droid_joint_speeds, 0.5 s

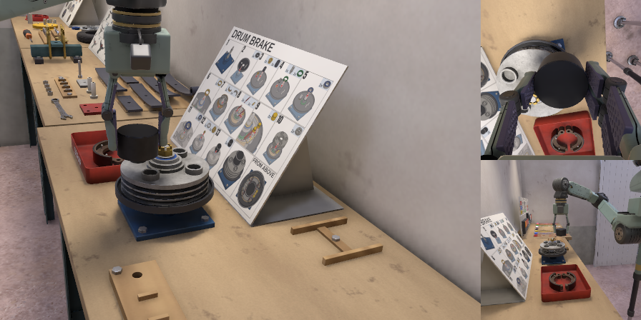R joints 69 115 -64 117 -56 100 137, 587 -8 166, -1 0 -100, -98 -17 1, 57. Torso joints 568. Base. Camera 672 -670 410, 9 92 -39, 100 -7 7

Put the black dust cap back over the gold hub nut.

[-0.37, -0.07, -0.16, -0.12, -0.16, -0.03, 0.18, 0.63, -0.002, 0.000, 0.000, 0.000]
